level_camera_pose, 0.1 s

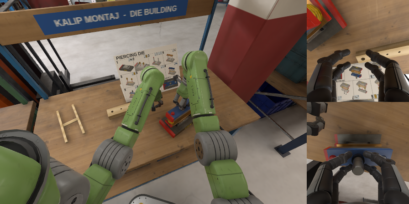R 155 548 446, 0 100 0, 78 0 62, 25, tips 19 -21 147, 18 21 147, -18 20 146, -18 -20 146. L -11 581 481, -3 96 29, -100 0 -8, 37, tips 18 26 147, 18 -27 146, -18 -26 147, -18 26 146. Base. Camera 707, 0 76 64, 100 0 0
R539637362500600500578500562025t500500500i500500500m500500500r500500500 L497645370497596529400500492037t500500500i500500500m500500500r500500500 B500500500

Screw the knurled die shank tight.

R539637362500600500578500562023t500501500i500499500 Lt500501500
